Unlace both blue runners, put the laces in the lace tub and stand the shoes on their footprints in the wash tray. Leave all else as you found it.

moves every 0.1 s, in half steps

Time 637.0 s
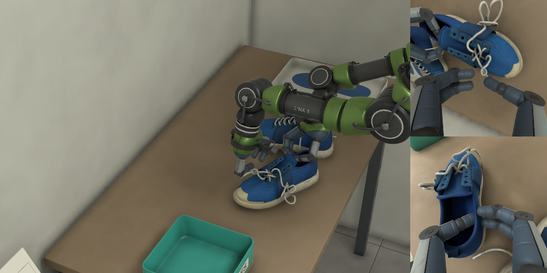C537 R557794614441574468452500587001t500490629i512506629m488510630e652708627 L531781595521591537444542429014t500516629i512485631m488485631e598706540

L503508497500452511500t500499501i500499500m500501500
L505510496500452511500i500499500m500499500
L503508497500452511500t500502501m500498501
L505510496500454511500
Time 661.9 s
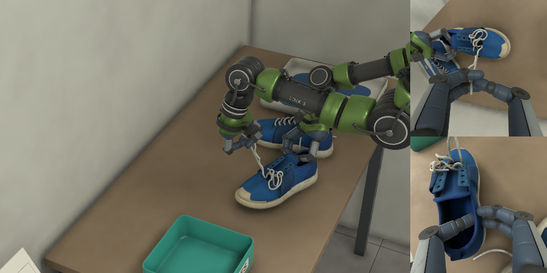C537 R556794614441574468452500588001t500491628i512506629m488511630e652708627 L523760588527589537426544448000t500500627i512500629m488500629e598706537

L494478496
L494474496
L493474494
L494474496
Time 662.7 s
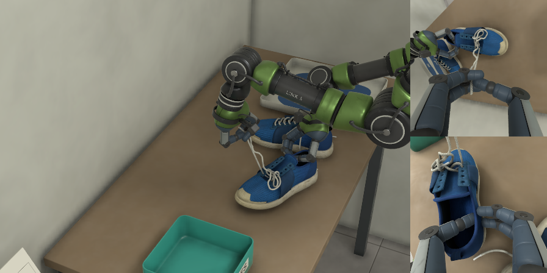C537 R556794614442575468452500588001t500491628i512506629m488511630e652708627 L521754586527589537426544448000t500499627i512500629m488500629e596706537

hold
hold
L500494500
L497488499
L497480497
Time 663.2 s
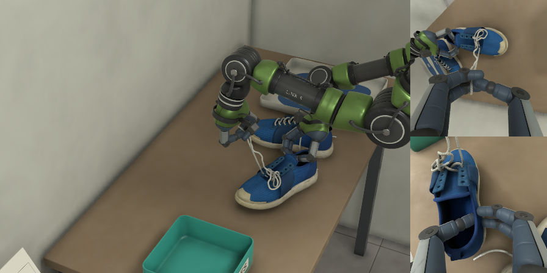C537 R556794614442575468452500588001t500491628i512506629m488511630e652708627 L521753586527589537426544449000t500499627i512500629m488500629e596706537

L495476498
L494474496
L494474496
L494476496
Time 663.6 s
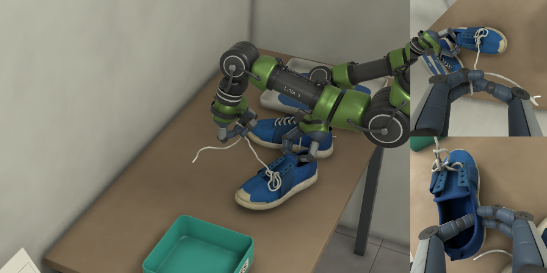C537 R556794614442575468452500588001t500490628i512506629m488511630e652708627 L520749585527589537426544449000t500499627i512500629m488501629e594705537

L497478497
hold
hold
hold
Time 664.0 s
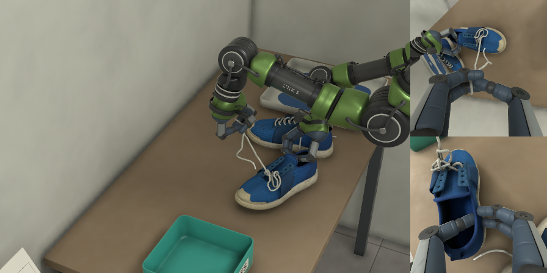C537 R556794614442575468452500588001t500490628i512506629m488511630e652708627 L519747585527589537426544448000t500499627i512500629m488501629e594705537

L501498502
hold
hold
hold
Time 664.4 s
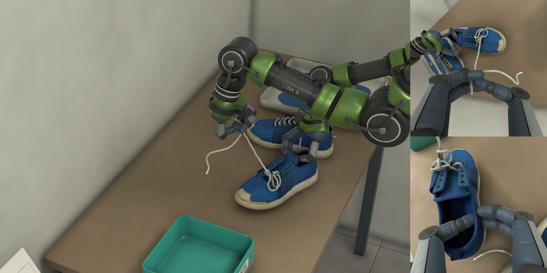C537 R556794614442575468452500588001t500490628i512506629m488511630e652708627 L519747585527589537426544449000t500499627i512500629m488501629e594705537

hold
hold
hold
hold
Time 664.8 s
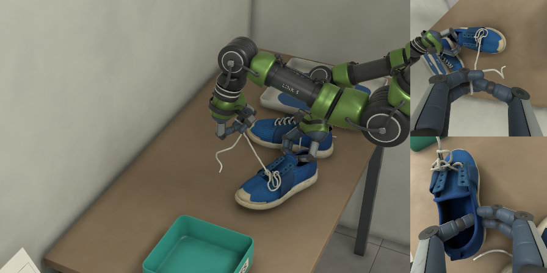C537 R556794614442575468452500588001t500490628i512506629m488511630e652708627 L519747585527589537426544449000t500499627i512500629m488501629e594705537

hold
hold
hold
hold
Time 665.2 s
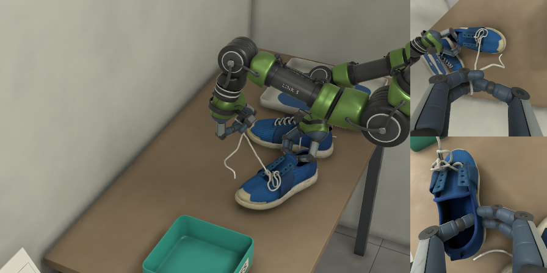C537 R556794614442575468452500588001t500490628i512506629m488511630e652708627 L519747585527589537426544449000t500499627i512500629m488501629e594705537

hold
hold
hold
hold
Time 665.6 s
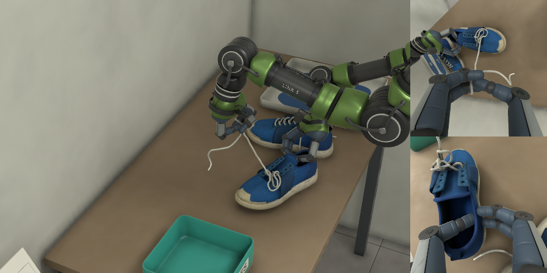C537 R556794614442575468452500588001t500490628i512506629m488511630e652708627 L519747585527589537426544449000t500499627i512500629m488501629e594705537

hold
hold
hold
hold
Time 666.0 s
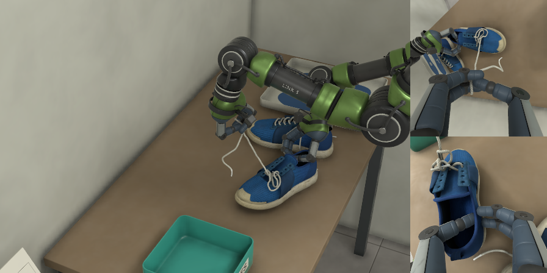C537 R556794614442575468452500588001t500490628i512506629m488511630e652708627 L519747585527589537426544449000t500499627i512500629m488501629e594705537

hold
hold
hold
hold
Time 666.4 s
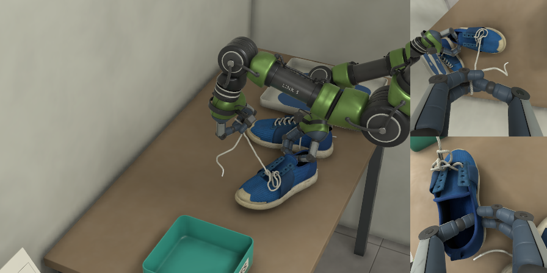C537 R556794614442575468452500588001t500490628i512506629m488511630e652708627 L519747585527589537426544449000t500499627i512500629m488501629e594705537

hold
hold
hold
hold
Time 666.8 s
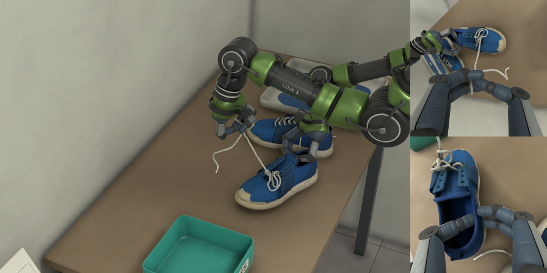C537 R556794614442575468452500588001t500490628i512506629m488511630e652708627 L519747585527589537426544449000t500499627i512500629m488501629e594705537

hold
hold
hold
hold
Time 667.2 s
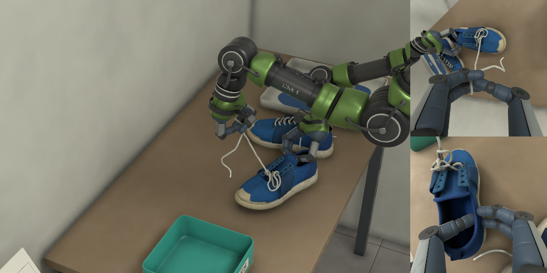C537 R556794614442575468452500588001t500490628i512506629m488511630e652708627 L519747585527589537426544449000t500499627i512500629m488501629e594705537

hold
hold
hold
hold
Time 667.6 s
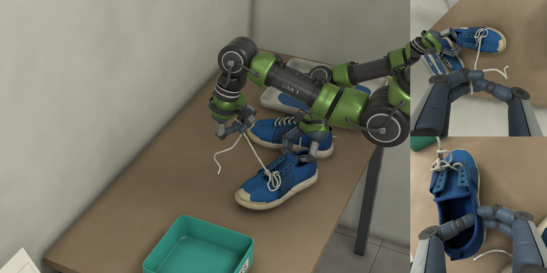C537 R556794614442575468452500588001t500490628i512506629m488511630e652708627 L519747585527589537426544449000t500499627i512500629m488501629e594705537

hold
hold
hold
hold
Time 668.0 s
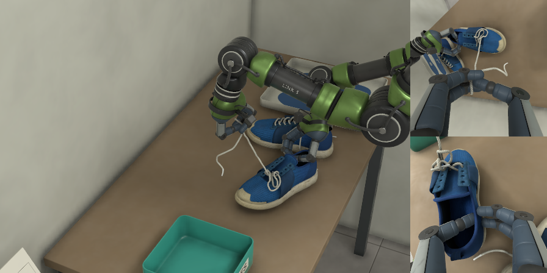C537 R556794614442575468452500588001t500490628i512506629m488511630e652708627 L519747585527589537426544449000t500499627i512500629m488501629e594705537

hold
hold
hold
hold
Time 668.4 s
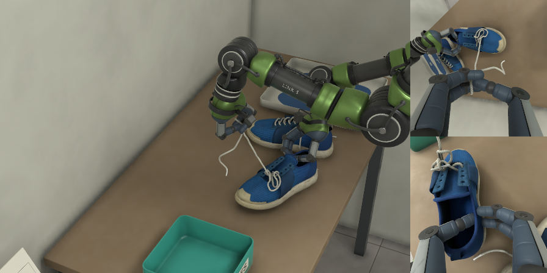C537 R556794614442575468452500588001t500490628i512506629m488511630e652708627 L519747585527589537426544449000t500499627i512500629m488501629e594705537

hold
hold
hold
hold
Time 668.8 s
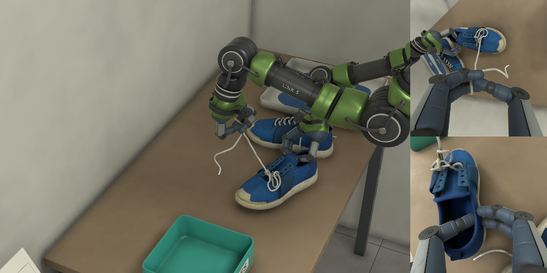C537 R556794614442575468452500588001t500490628i512506629m488511630e652708627 L519747585527589537426544449000t500499627i512500629m488501629e594705537

hold
hold
hold
hold
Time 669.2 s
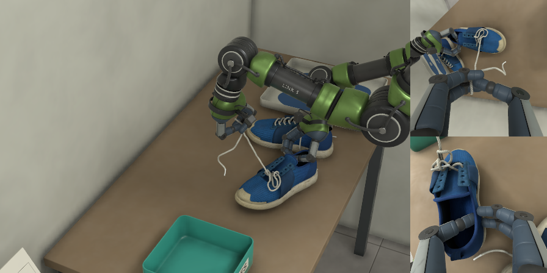C537 R556794614442575468452500588001t500490628i512506629m488511630e652708627 L519747585527589537426544449000t500499627i512500629m488501629e594705537

hold
hold
L481528522499492503500
L463558541501482506500
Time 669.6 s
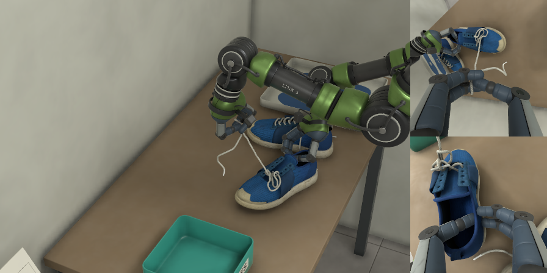C537 R556794614442575468452500588001t500491628i512506629m488511630e652708627 L519747585527589537427544448000t500499627i512500629m488501629e593705537

L447582557501476508500
L445590562502472510500
L451592566502472510500
L462594566501472513500
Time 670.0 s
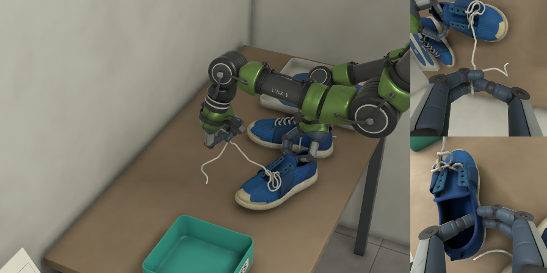C537 R556794614442575468452500588001t500490628i512506629m488511630e652708627 L511759593519589540432542440000t500499627i512500629m488501629e588702542

L472592565501474513500
L483594565500476511500
L493594567500478511500
L499592566500478509500
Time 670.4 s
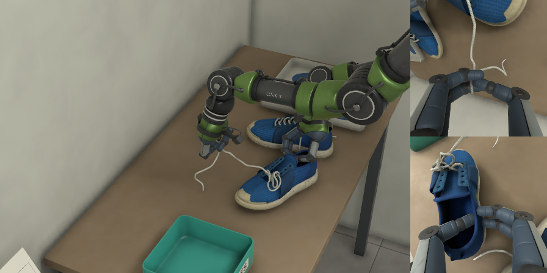C537 R556794614442575468452500588001t500490628i512506629m488511630e652708627 L505776605507590543440538430000t500499627i512500629m488501629e583698549

L502582558500482509500
L502570549499484507500
L504560544499486507500
L506542532
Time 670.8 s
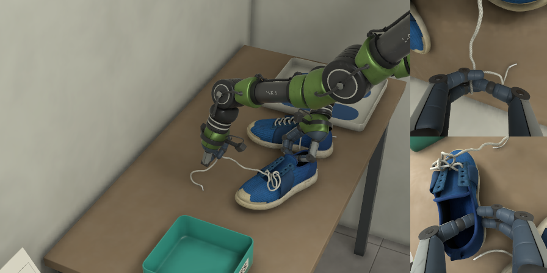C537 R556794614442575468452500588001t500490628i512506629m488511630e652708627 L505788612500590543445536425000t500499627i512500629m488501629e576690558

L506524519499494503500
hold
hold
hold
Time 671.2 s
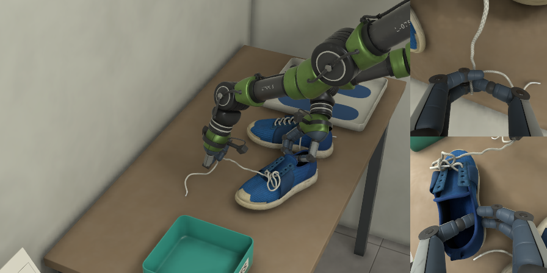C537 R556794614442575468452500588001t500490628i512506629m488511630e652708627 L505792616497590543447535423000t500499627i512500629m488501629e571684563

hold
hold
hold
hold
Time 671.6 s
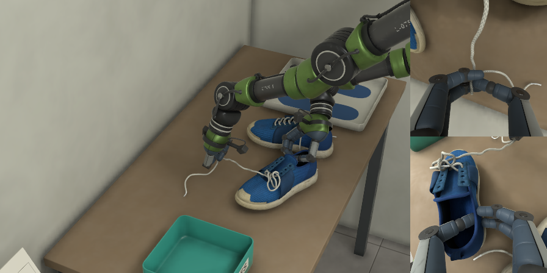C537 R556794614442575468452500588001t500490628i512506629m488511630e652708627 L505792616497590543447535423000t500499627i512500629m488501629e571684563

L503500501t500492493i500507495m500507495
Lt500507499i500493499m500493499
Lt500518502i500483501m500479502
Lt500522503i500478501m500481501
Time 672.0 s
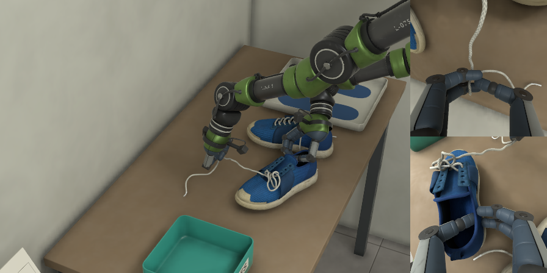C537 R556794614442575468452500588001t500490628i512506629m488511630e652708627 L505793616497590543447535423000t500504626i512495628m488496628e571683564

hold
Lt500513501i500488501m500488500
Lt500507501
Lt500504500
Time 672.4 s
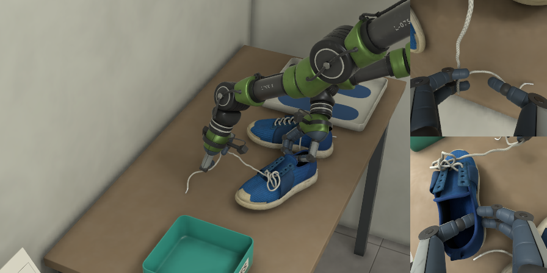C537 R556794614442575468452500588001t500490628i512506629m488511630e652708627 L505793616497590543447535423028t500523629i512477630m488479630e571683564

hold
hold
L504498500m500499501
L507496501
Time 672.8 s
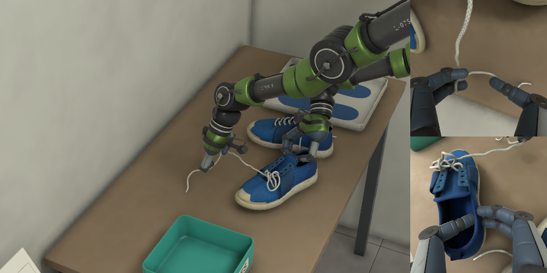C537 R556794614442575468452500588001t500490628i512506629m488511630e652708627 L505793616497590543447535423034t500526629i512476630m488475630e571684564

L509486500
L513470499
L522454486498506496500
L534442467497514493500
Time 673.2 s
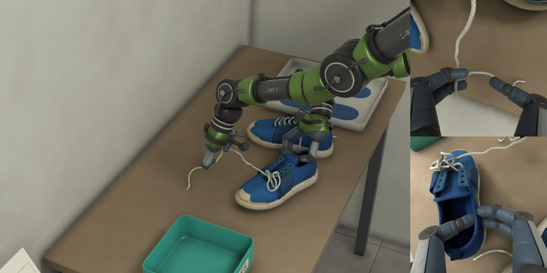C537 R556794614442575468452500588001t500490628i512506629m488511630e652708627 L507789615498591542446535423034t500526629i512476630m488474631e578691559

L548440446496526486500m500501499
L560446429494534481500
L570458416492540477500
L577470408490544474500
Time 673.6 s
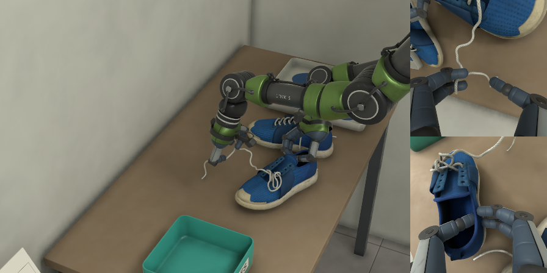C537 R556794614442575468452500588001t500490628i512506629m488511630e652708627 L515780605512591539438537431034t500526629i512475630m488475630e588700548

L581482402490546474500
L585488400490546474500
L569492419491536480500
L545496449494522487500
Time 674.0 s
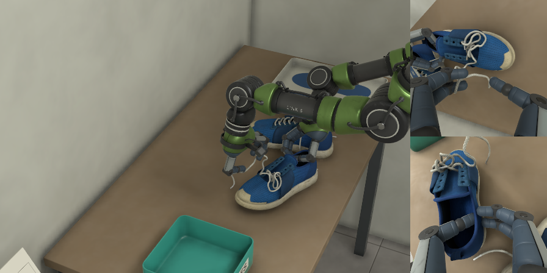C537 R556794614442575468452500588001t500490628i512506629m488511630e652708627 L529778589533590529429543445034t500526629i512475630m488475630e596705540

L521498478
hold
hold
hold
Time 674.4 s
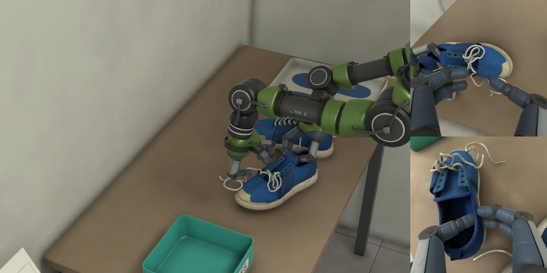C537 R556794614442575468452500588001t500490628i512506629m488511630e652708627 L531778586536590526427545448034t500526629i512475630m488475630e597706538

hold
hold
hold
hold
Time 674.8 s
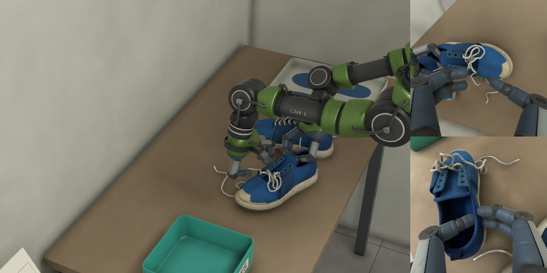C537 R556794614442575468452500588001t500490628i512506629m488511630e652708627 L531778586536590526427545448034t500526629i512475630m488475630e597706538

hold
hold
L504502505496486500500t500494500i500505500m500505500
L508506507492470497500t500490500m500510500
L509510511488458497500t500495500m500506500
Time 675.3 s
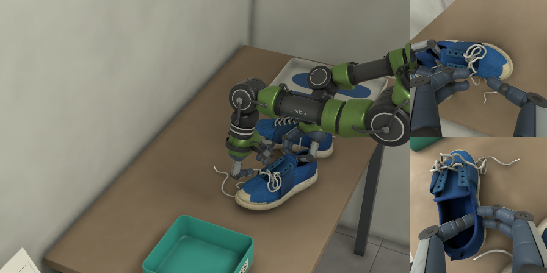C537 R556794614442575468452500588001t500490628i512506629m488511630e652708627 L531778587535590527433544440023t500520629i512479630m488480630e597706539

L509510511488452497500t500495500i500505500m500505500
L509510511488450497500i500505500m500503500
L509510511488450497500t500499500i500500501m500500501
L510512513487450495500t500496498i500502499m500503499
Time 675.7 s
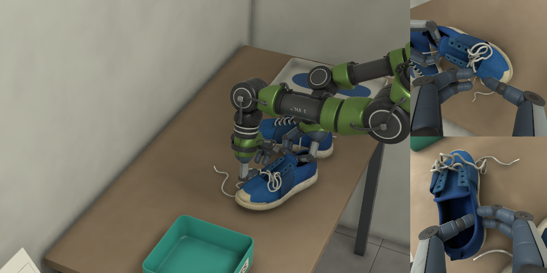C537 R556794614442575468452500588001t500490628i512506629m488511630e652708627 L533780589529591530453540422017t500517629i512483631m488483631e596705540

L510512513487450495500t500499500i500502500m500501500
L509512511485450496500t500496498i500504498m500503498
L511512510485450496500t500493497i500506498m500505498
L509510511486452498500t500501501i500501501m500500501
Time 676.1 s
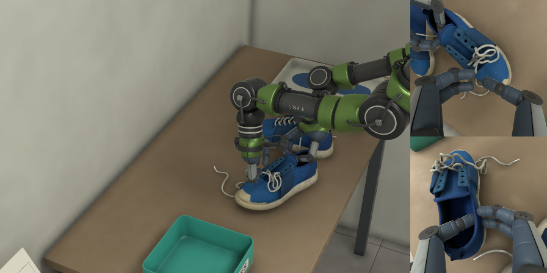C537 R556794614442575468452500588001t500490628i512506629m488511630e652708627 L534782590523593530474535410010t500513628i512486629m488486629e595704542

L510512513488454497500i500499501
L510518513489462496500
L510526513492470497500
L510532513
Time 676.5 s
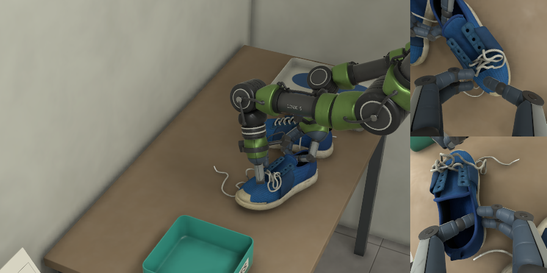C537 R556794614442575468452500588001t500490628i512506629m488511630e652708627 L535786592518594529497529404014t500516629i512485630m488485631e593703545

L508536514
L509528511
hold
hold
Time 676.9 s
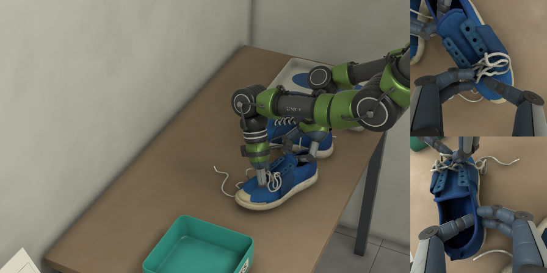C537 R556794614442575468452500588001t500490628i512506629m488511630e652708627 L536790593518594528499529404014t500516629i512485630m488485631e592702546

hold
L501500502
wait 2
Lt500495500i500505500m500505500
hold
Lt500495500m500505500
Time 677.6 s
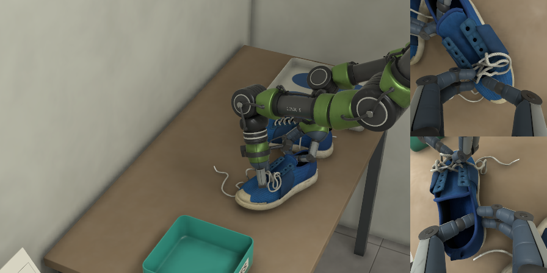C537 R556794614442575468452500588001t500490628i512506629m488511630e652708627 L536790594518594528499529404011t500514629i512487630m488487631e592702547

Lt500495500i500505500m500505500
Lt500495500i500505500m500505500
Lt500495500i500505500m500505500
Lt500495500i500505500m500506500
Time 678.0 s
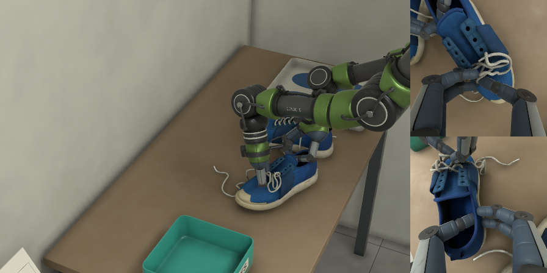C537 R556794614442575468452500588001t500490628i512506629m488511630e652708627 L536790594518594528499529404000t500508630i512492631m488493631e592702547

Lt500494499i500506499m500506499
Lt500499499i500506499m500506499
Lt500495497i500504498m500504498
Lt500489492i500509494m500508494
Lt500482487i500513491m500512491
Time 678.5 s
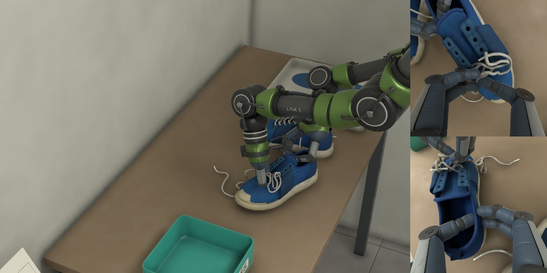C537 R556794614442575468452500588001t500490628i512506629m488511630e652708627 L536790594518594528499529404000t500507630i512494632m488496631e591702547

Lt500482485i500514490m500513490
Lt500484487m500512492
Li500512492
Lt500486489
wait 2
L501498502
L500496500499500503500
L498492501501500506500
L496488500500500509500
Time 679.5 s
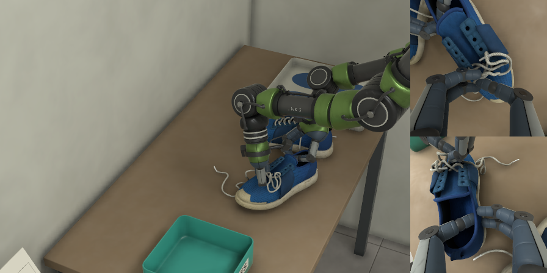C537 R556794614442575468452500588001t500490628i512506629m488511630e652708627 L536790593517594528499529404000t500503628i512496630m488498629e592703546

L493482499501502513500
L490478498500502515500
L488474497501502522500
L484468498501502526500
